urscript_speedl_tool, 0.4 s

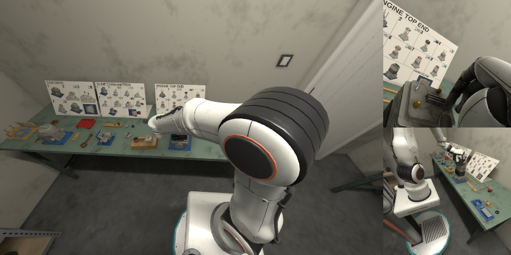R -59 592 535, 13 95 27, 37 -30 88, 4, tips 24 48 155, 25 86 157, 9 62 105, -14 57 94, -31 56 84. Base. Head 3 49. Camera 1634, 0 76 65, 100 0 0

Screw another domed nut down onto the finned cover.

speedl(in_tool([0.002, -0.007, 0.022, 0.02, 0.28, -0.90]), a=5)
rq_move(248)
set_thumb([0.000, 0.000, 0.000])
set_index([0.000, 0.000, 0.000])
set_middle([0.000, 0.000, 0.000])
set_ring([0.000, 0.000, 0.000])
set_little([0.000, 0.000, 0.000])
set_base([0.000, 0.000, 0.000])
set_head([0.00, 0.00])
